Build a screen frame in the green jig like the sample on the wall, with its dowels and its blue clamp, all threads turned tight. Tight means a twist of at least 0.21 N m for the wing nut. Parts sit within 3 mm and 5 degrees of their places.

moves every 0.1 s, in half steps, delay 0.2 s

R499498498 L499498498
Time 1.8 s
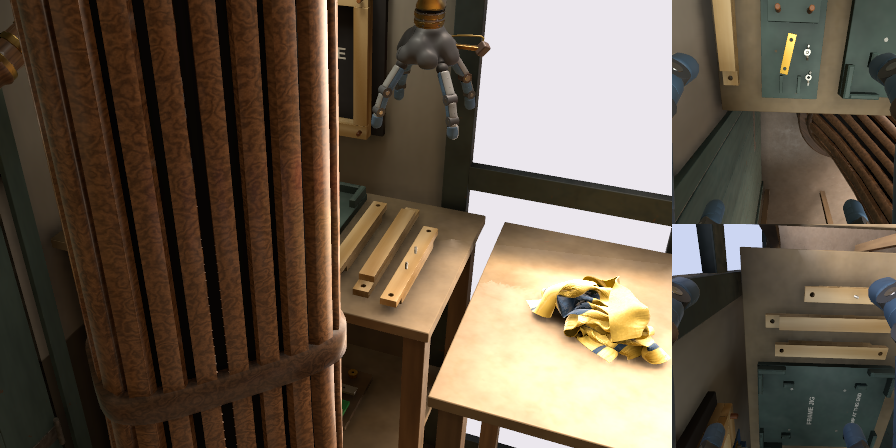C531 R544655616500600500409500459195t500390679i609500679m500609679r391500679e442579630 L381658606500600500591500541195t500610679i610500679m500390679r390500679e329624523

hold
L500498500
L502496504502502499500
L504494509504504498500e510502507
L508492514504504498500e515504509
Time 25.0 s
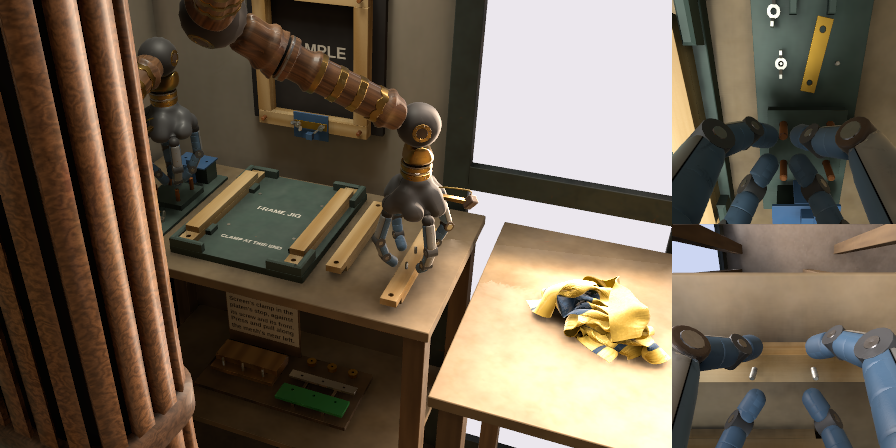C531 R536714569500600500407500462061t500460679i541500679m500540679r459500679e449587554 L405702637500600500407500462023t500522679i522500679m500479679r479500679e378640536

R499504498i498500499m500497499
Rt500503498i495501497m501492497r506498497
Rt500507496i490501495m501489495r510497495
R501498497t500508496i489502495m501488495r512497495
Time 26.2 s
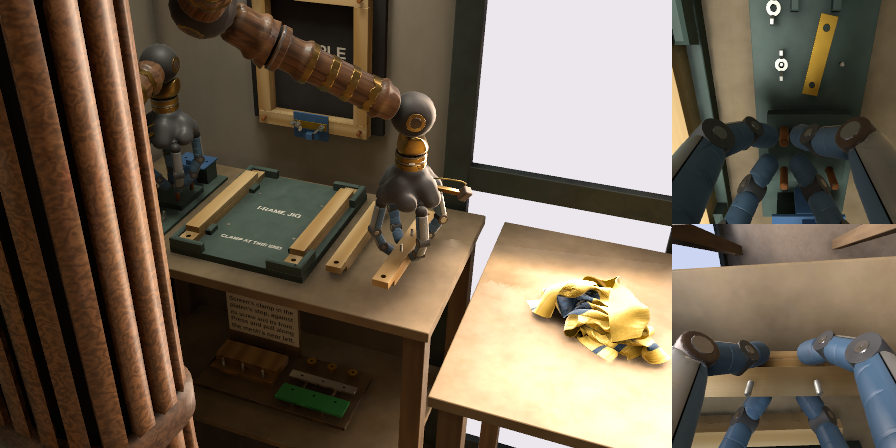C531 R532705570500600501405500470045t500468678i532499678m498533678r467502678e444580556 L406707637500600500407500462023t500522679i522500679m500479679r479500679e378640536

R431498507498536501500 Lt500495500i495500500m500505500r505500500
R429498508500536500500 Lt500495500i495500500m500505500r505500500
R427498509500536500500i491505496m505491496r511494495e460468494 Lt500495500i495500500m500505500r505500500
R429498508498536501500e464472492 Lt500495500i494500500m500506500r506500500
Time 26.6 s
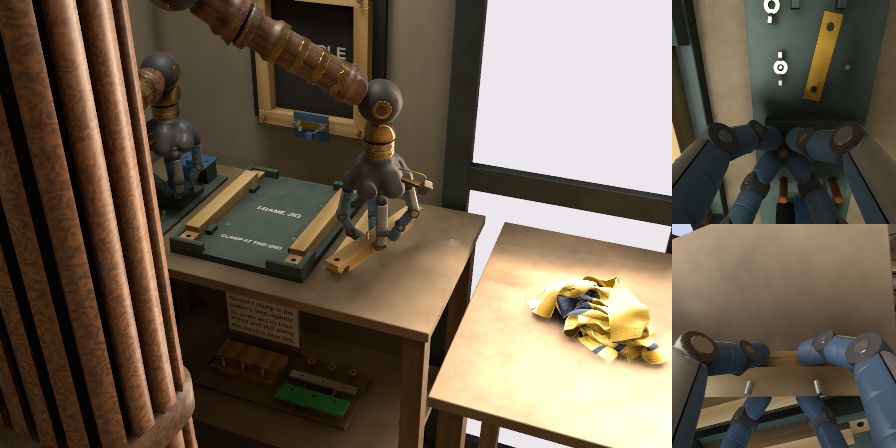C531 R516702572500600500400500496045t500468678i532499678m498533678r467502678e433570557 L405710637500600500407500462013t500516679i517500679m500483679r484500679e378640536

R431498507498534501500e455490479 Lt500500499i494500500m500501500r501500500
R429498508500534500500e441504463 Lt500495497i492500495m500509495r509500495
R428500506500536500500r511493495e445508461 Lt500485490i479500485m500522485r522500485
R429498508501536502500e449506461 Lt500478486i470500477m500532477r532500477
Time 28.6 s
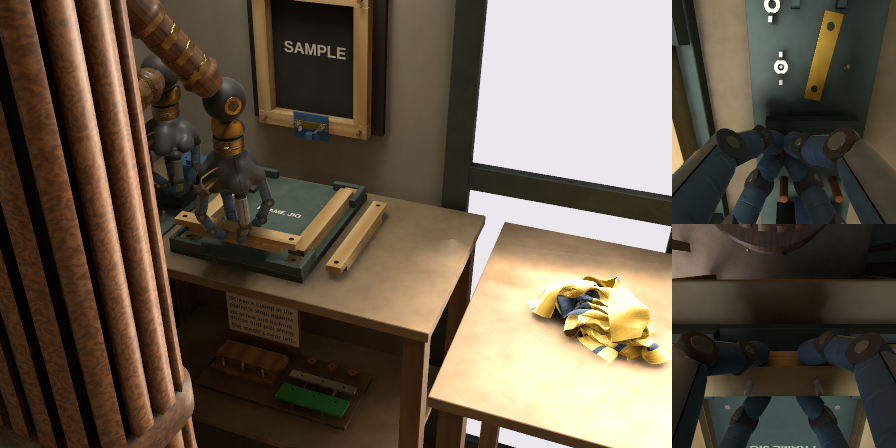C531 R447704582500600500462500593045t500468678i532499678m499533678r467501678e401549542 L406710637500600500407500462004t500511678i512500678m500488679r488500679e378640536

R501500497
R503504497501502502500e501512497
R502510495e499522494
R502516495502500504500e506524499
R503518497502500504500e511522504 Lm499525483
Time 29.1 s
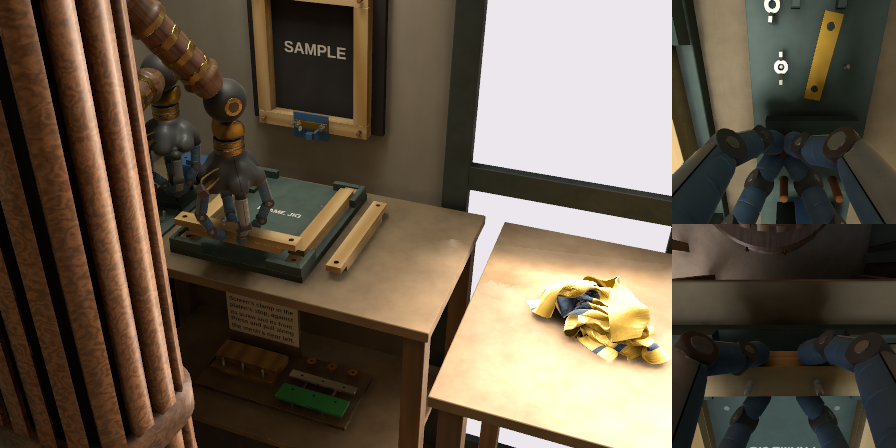C531 R447705582500600500463500593045t500468678i532499678m499533678r467501678e401550542 L406710637500600500407500462004t500511678i512500678m500488679r488500679e378640536

R503512497
R501506497
R503502497 Li475499483m499526482r526500482
R505500496
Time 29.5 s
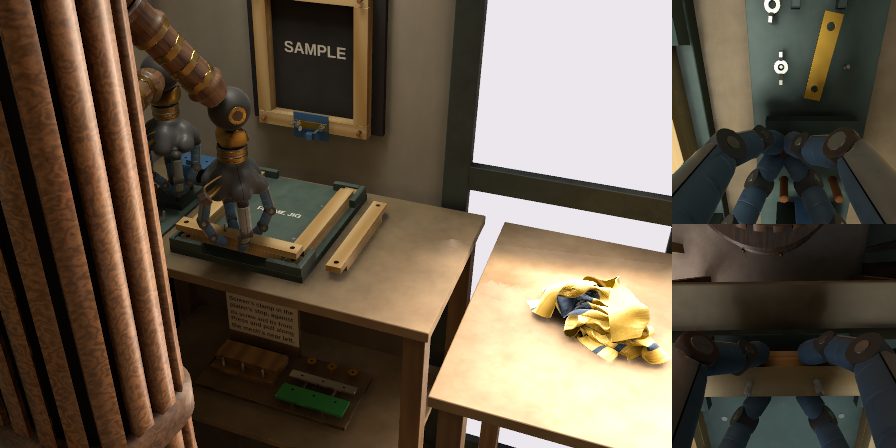C531 R447709582498600500463499593045t500468678i532499678m499533678r467501678e402554541 L406710637500600500407500462004t500511678i512500678m500488679r488500679e378640536

Lt500483489i474499482m499527481r528500481
R503500497 Lt500482488i473499481m499528480r528500480
R501502497499500498500 Lr529500480
R499506498498500496500 Lt500481488i472499480m499529479r529500479
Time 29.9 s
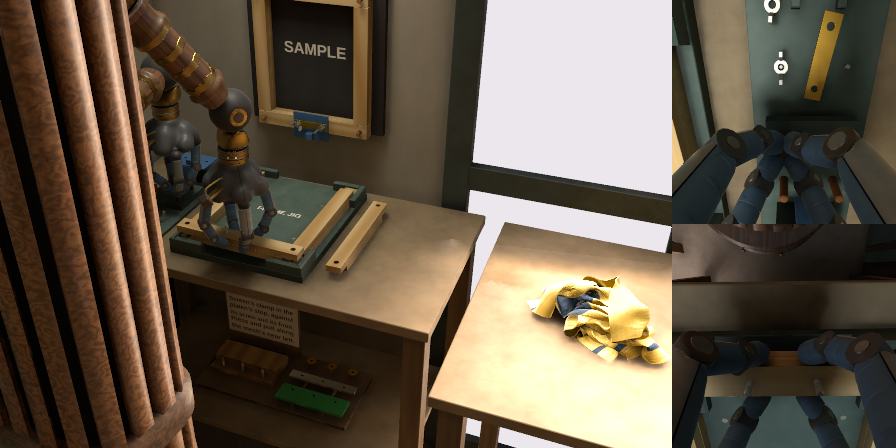C531 R448709582498600501463499593045t500468678i532499678m499533678r467501678e402554542 L406710637500600500407500462004t500511678i512500678m500488679r488500679e378640536

R498510496 Lm499530479r530500479
R498514496499500498500t499506498i493504498m504493498r508496497 Li471499479m499530478r531500478
R498512496t500502499i498502499m502498499r503498499 Lt500480487i470499478m499531477r531500477
R500508496t500499500i501500500m500501500r499500500
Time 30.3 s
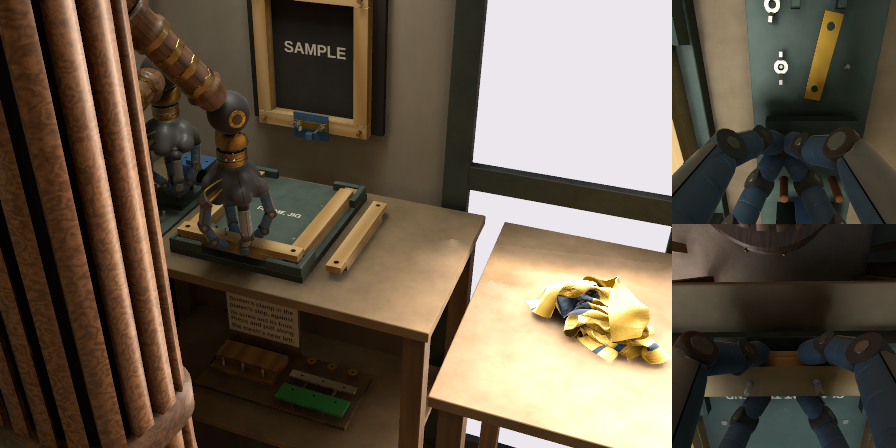C531 R448711582500600500463500593046t500468678i532499678m499533678r467501678e402556541 L406710637500600500407500462003t500511678i511500678m500488679r488500679e378640536

R501504497t500498500i501500500r499499500 Lt500479486i469499477m499532476r532500476
Rt500498500i502500500m501502500r498499500 Lr533500475
Rt500497500i503501500m501502500r498499500 Lt500478486i468499476m499533475
Rt500494500i507501500m501506500r494499500 Lt500478485i468499475m499534474r534500474
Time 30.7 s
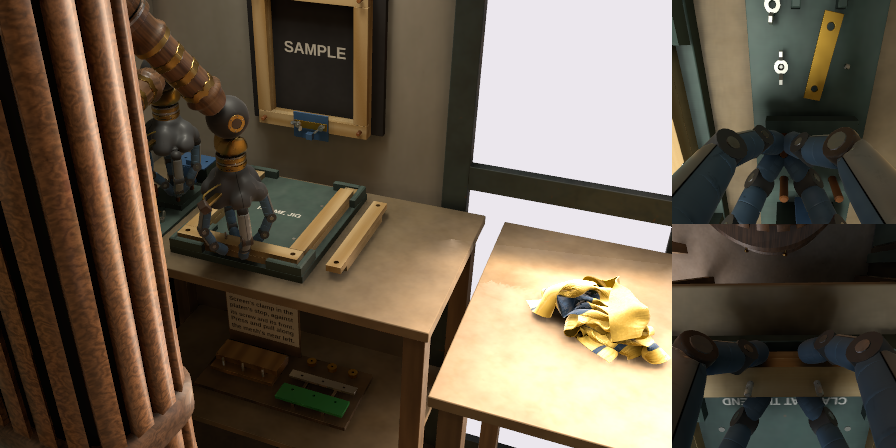C531 R447713582500600499463501593048t500466679i533498678m498534678r465502678e403557541 L406710637500600500407500462003t500511678i511500678m500488679r488500678e378640536

Rt500493500i507501500m502508500r492498500 Li467499475
Rm501506500r494499500
Rr498499500
hold
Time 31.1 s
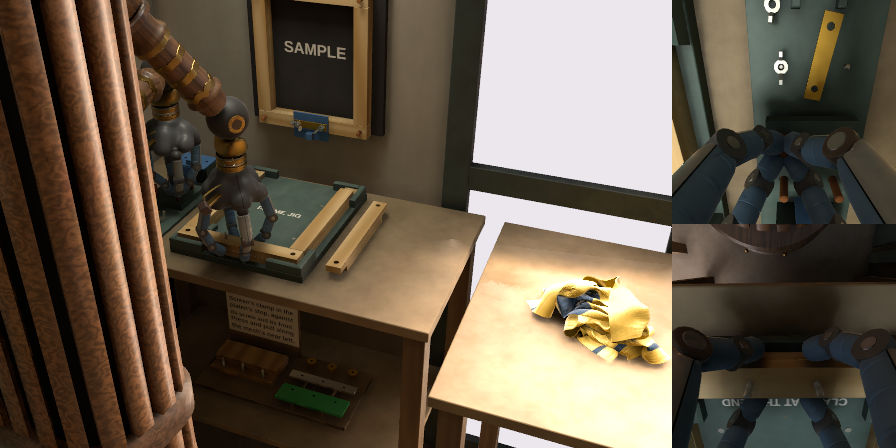C531 R447713582500600499463501593059t500460679i539499678m499539678r460501678e403558541 L406710637500600500407500462003t500511678i511500678m500488679r488500678e378640536

hold
hold
Ri501501500
Le493498508
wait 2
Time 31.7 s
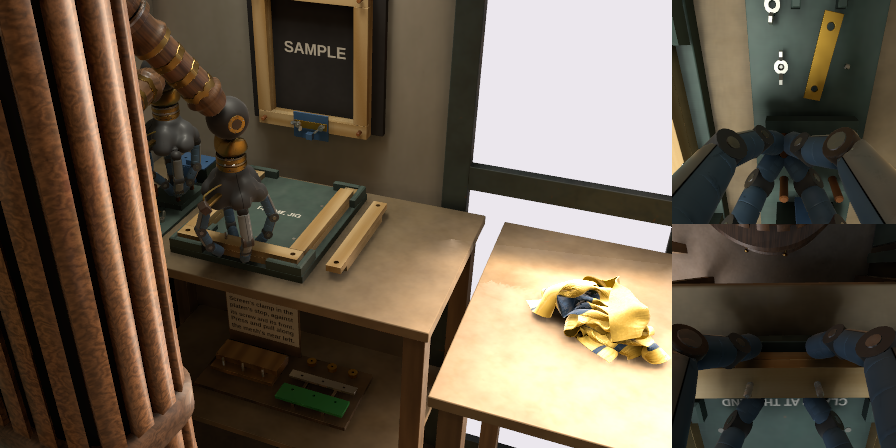C531 R447713582500600499463501593065t500458679i542500678m499542678r458500678e403558541 L406710637500600500407500462003t500511678i511500678m500488679r488500678e378640536

hold
Le494500507
hold
L499498498
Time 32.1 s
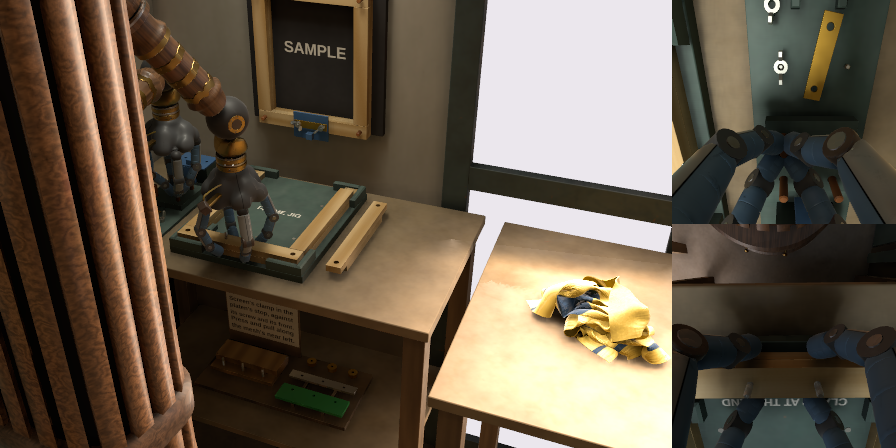C531 R447713582500600499463501593065t500458679i542500678m499542678r458500678e403558541 L406710637500600500407500462003t500511678i511500678m500488679r488500678e377640536

Le493500508
hold
hold
hold
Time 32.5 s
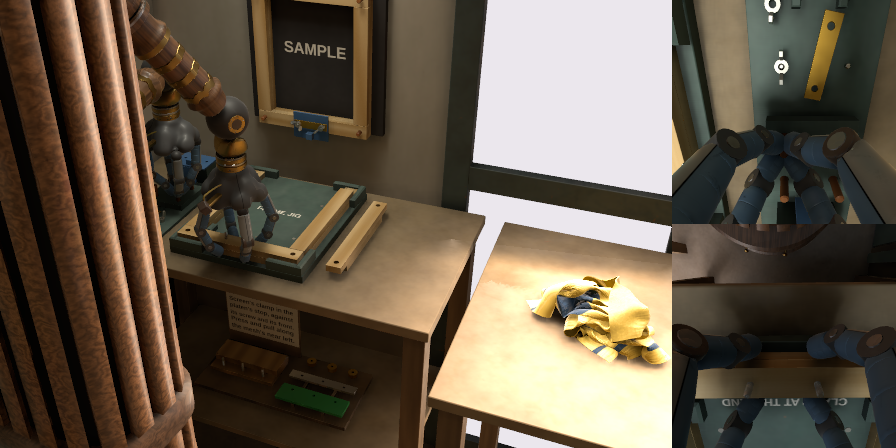C531 R447713582500600499463501593065t500458679i542500678m499542678r458500678e403558541 L406710637500600500407500462003t500511678i511500678m500488679r488500678e375640537

Le491498509
hold
hold
Le491498509
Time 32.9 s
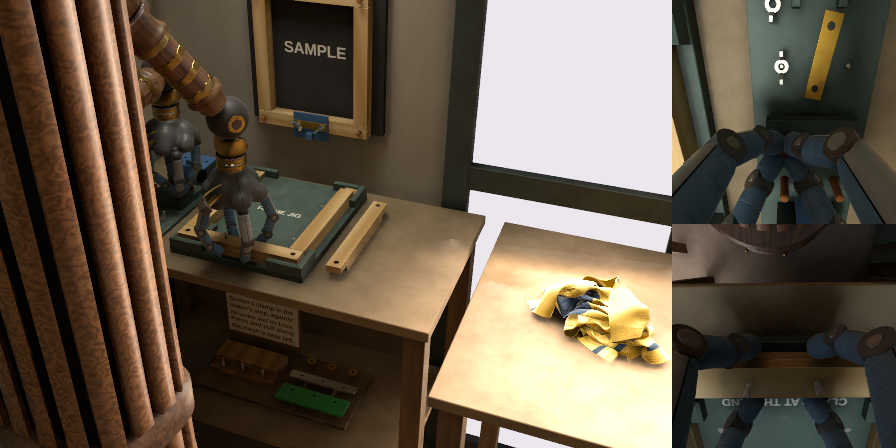C531 R447713582500600499463501593065t500458679i542500678m499542678r458500678e403558541 L406710637500600500407500462003t500511678i511500678m500488679r488500678e374640537

hold
hold
Le489500509
hold
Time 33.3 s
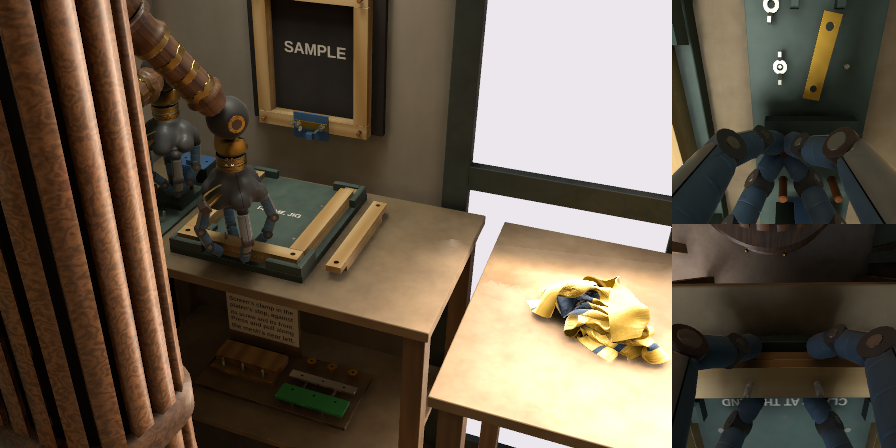C531 R447713582500600499463501593065t500458679i542500678m499542678r458500678e403558541 L405710637500600500407500462003t500511678i511500678m500488679r488500678e373640538

hold
Le487498510
hold
Le485498511
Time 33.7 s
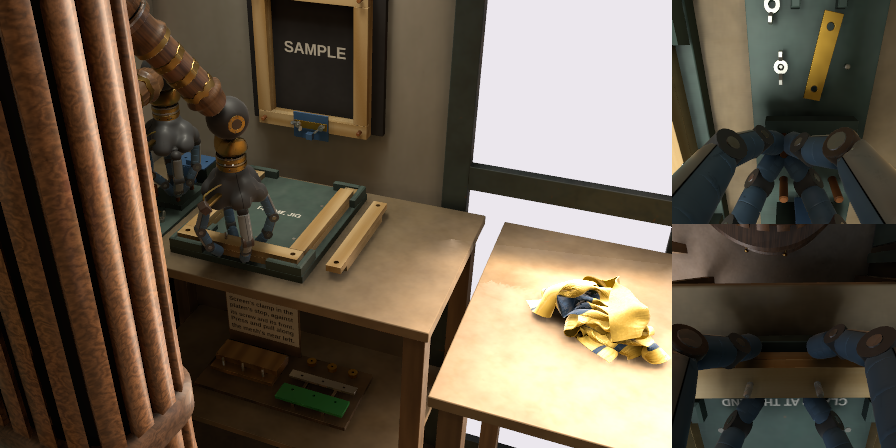C531 R447713582500600499463501593065t500458679i542500678m499542678r458500678e403558541 L406710637500600500407500462003t500511678i511500678m500488679r488500678e372640538

hold
Le483498512
Le480496514
Le478496514
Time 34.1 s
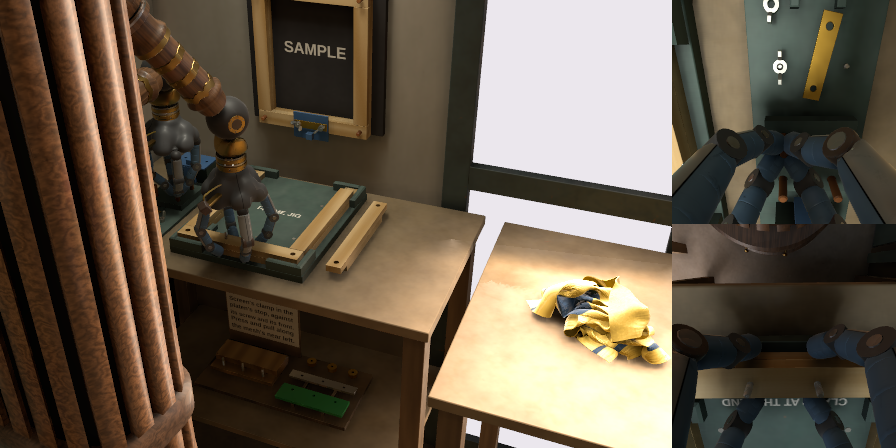C531 R447713582500600499463501593065t500458679i542500678m499542678r458500678e403558541 L406710637500600500407500462003t500511678i511500678m500488679r488500678e369639539

Le478496514
Le476496515
Le474496516
Le473494517
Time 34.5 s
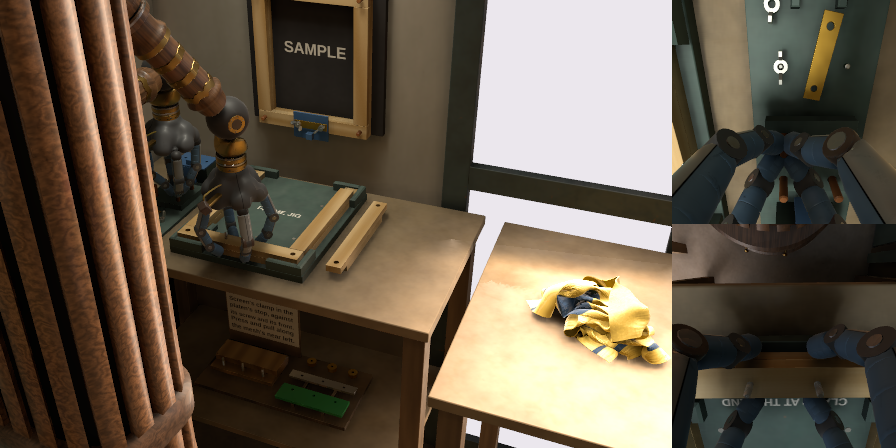C531 R447713582500600499463501593065t500458679i542500678m499542678r458500678e403558541 L406710637500600500407500462003t500511678i511500678m500488679r488500678e366639540

Le470492520
Lt499478485m500534474r535500473e466492522
Le462490524
Le461488526
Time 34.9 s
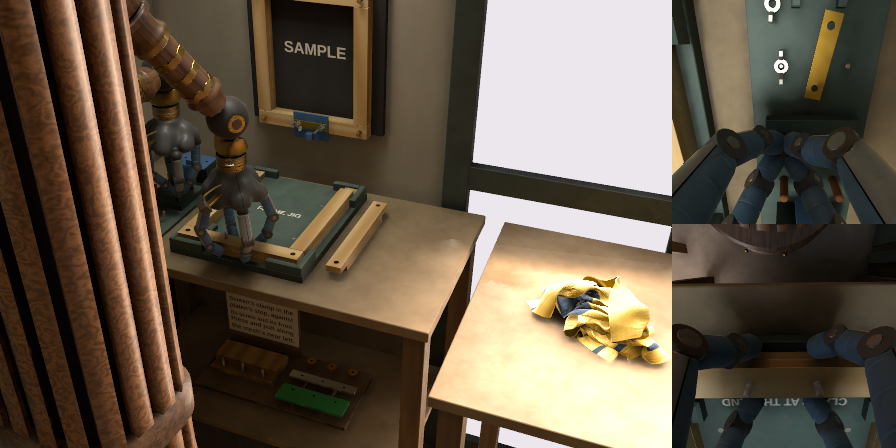C531 R447713582500600499463501593065t500458679i542500678m499542678r458500678e403558541 L406710637500600500407500462003t500511678i511500678m500488679r488500678e361638543

Le460486529
Le459486530
Le458484532
Le460482533
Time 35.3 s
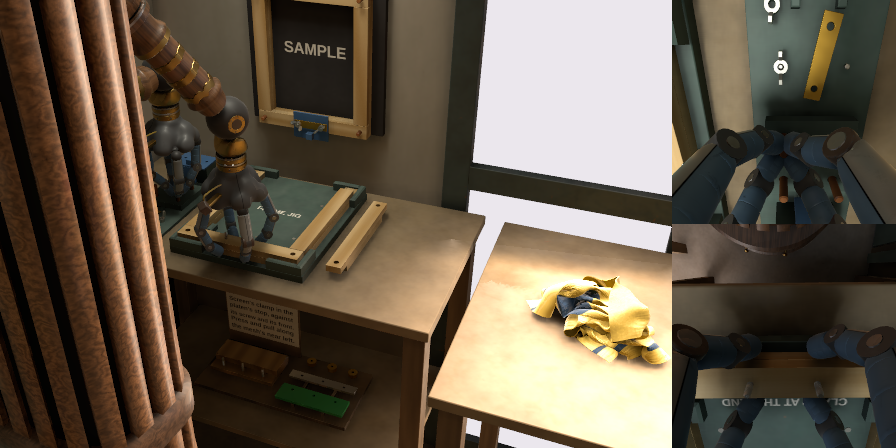C531 R447713582500600499463501593065t500458679i542500678m499542678r458500678e403558541 L405710637500600500407500462003t500511678i511500678m500488679r489500678e353636547

Le460478533
Le461478535
Le462476537
Le465474538
